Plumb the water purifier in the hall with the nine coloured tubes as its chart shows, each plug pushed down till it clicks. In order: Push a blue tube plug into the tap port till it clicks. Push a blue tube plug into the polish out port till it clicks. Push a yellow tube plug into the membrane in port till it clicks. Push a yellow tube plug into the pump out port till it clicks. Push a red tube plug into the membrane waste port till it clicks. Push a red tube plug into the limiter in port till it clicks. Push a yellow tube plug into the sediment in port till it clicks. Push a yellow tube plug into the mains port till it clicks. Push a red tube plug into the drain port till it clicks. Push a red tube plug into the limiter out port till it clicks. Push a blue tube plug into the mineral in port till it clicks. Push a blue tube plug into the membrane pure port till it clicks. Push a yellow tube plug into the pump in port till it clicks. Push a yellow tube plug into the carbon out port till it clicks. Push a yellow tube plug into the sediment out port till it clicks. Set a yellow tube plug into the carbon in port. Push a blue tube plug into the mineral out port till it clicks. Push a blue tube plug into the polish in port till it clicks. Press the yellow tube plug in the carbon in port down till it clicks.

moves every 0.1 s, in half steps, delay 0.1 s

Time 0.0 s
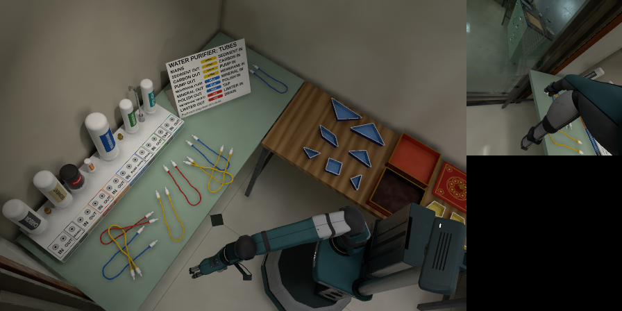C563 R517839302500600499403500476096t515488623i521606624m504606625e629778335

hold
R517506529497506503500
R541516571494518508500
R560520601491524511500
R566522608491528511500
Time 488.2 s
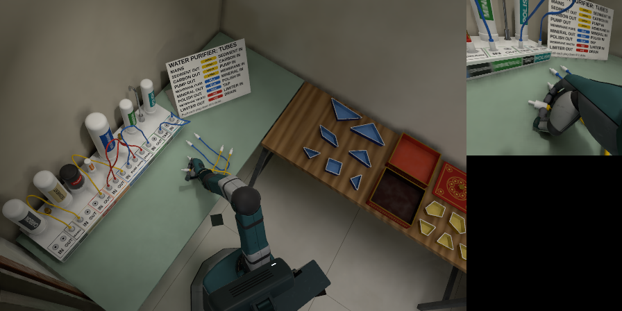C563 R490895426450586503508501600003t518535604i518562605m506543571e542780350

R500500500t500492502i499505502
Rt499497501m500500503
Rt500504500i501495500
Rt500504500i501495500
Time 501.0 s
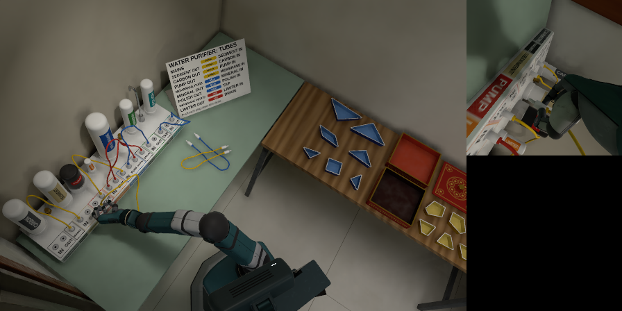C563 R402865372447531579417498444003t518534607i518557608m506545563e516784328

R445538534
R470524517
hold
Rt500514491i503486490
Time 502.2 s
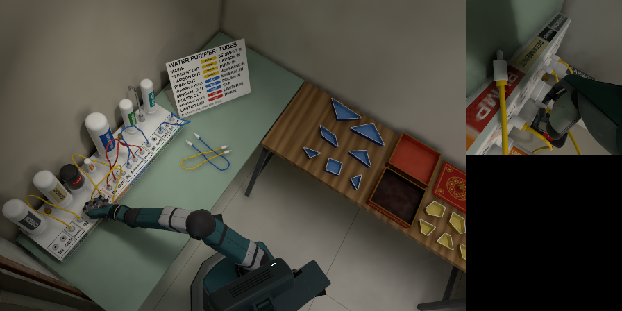C563 R392871378448531580416500445003t518534606i519558608m506545562e506793332

hold
hold
hold
hold
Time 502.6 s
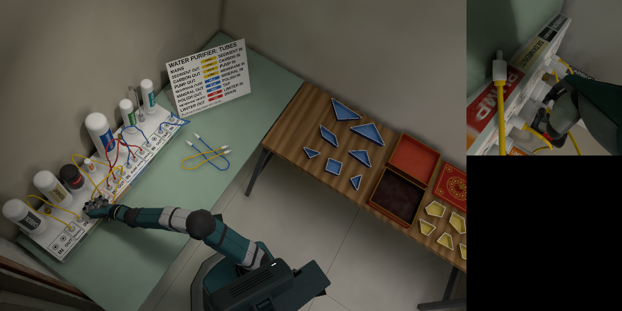C563 R392871378448531580416500445003t518534606i518558608m506545562e506793332

hold
hold
hold
hold
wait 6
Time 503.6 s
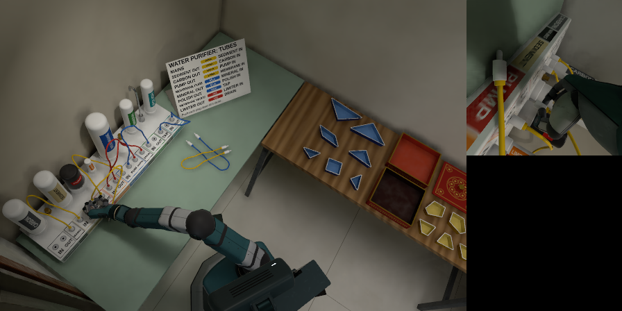C563 R392871378448531580416500445003t518534606i518558608m506545562e506793332

hold
hold
hold
hold
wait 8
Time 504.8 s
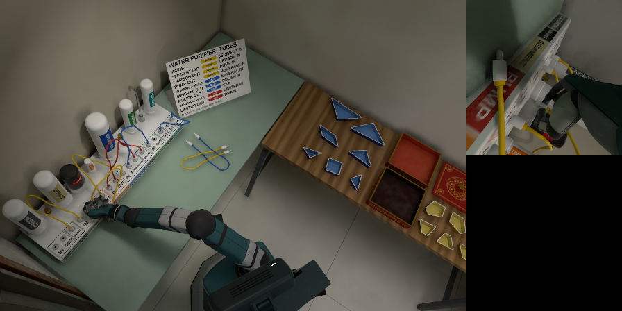C563 R392871378448531580416500445003t518534606i518558608m506545562e506793332

hold
hold
hold
hold
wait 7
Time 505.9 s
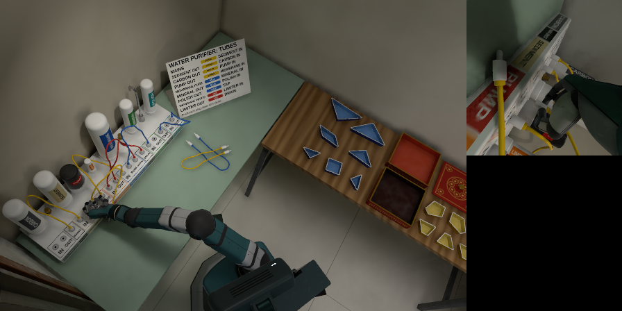C563 R392871378448531580416500445003t518534606i518558608m506545562e506793332

hold
hold
hold
hold
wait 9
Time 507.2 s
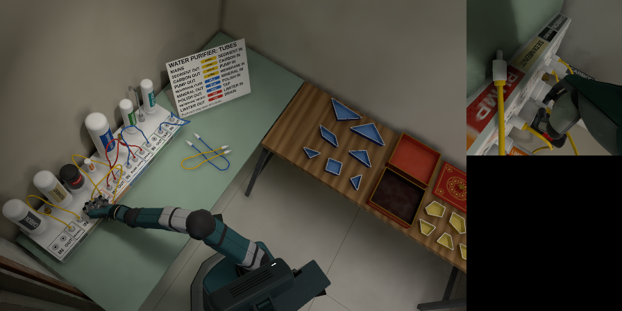C563 R392871378448531580416500445003t518534606i518558608m506545562e506793332

hold
hold
Rt499506497i502492495m500500501
hold
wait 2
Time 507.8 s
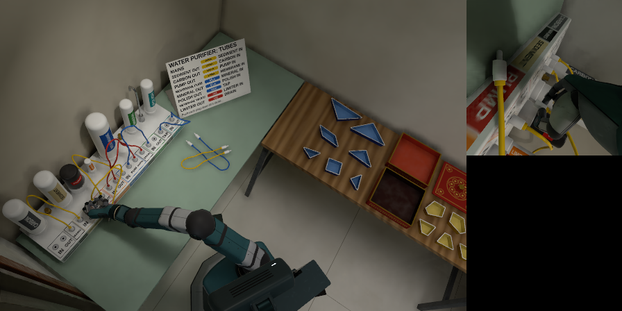C563 R392871378448531580416500445003t518534606i519558608m506545563e506793332

hold
hold
hold
hold
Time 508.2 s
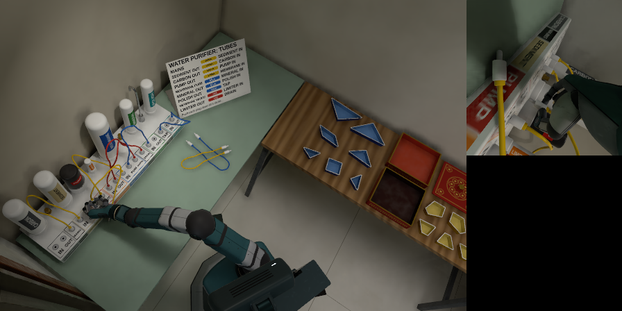C563 R392871378448531580416500445003t517534606i520558608m506545563e506793332

hold
hold
hold
R498506501
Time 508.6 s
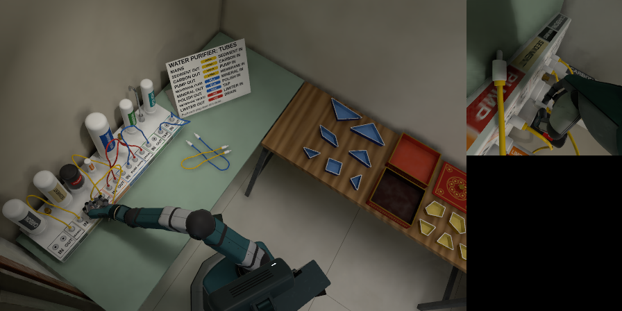C563 R392871378448531580416500445003t517534606i520557608m506545563e506793332

R497510503
R497510503
R498506501
R500502500
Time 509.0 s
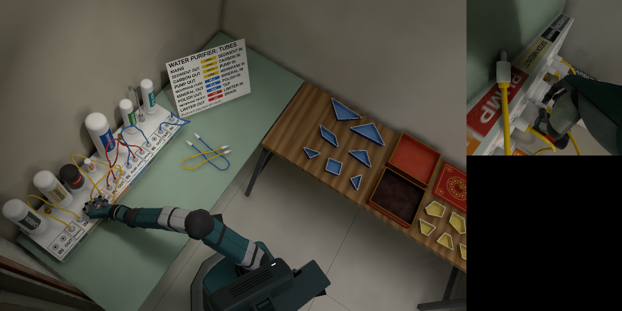C563 R391873379448531580416500445003t517534606i520557608m506545563e505794333

hold
hold
Rt501506497
hold
hold
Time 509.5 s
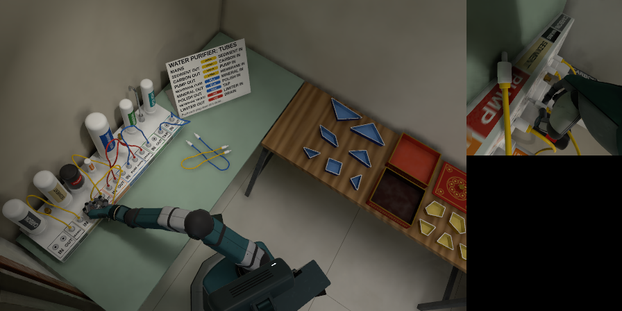C563 R391874379448531580416500445002t517534606i520557608m506545563e504795333

R500500500
R498502501
R498504501
R501506502
R502504499
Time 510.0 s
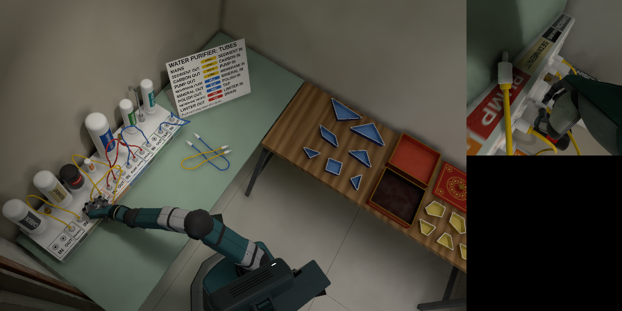C563 R391874379448531580416500445003t517534606i520557608m506545563e504795333

R504504499
R504502499
R504502499
R502502499
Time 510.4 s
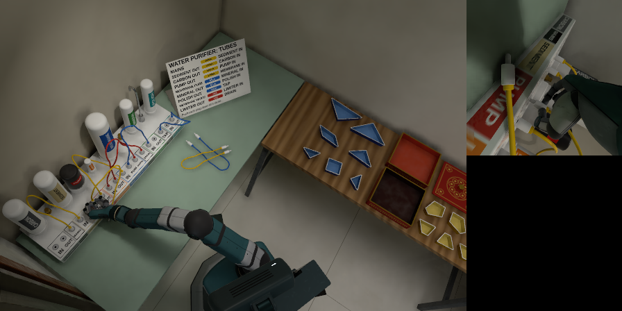C563 R392875379448531580416500445003t517534606i520557608m506545563e504795333

R500504500t502508495i501491495
Rt502510495i501489494
R500506500t502512494i501488493
Rt502513493i501486492
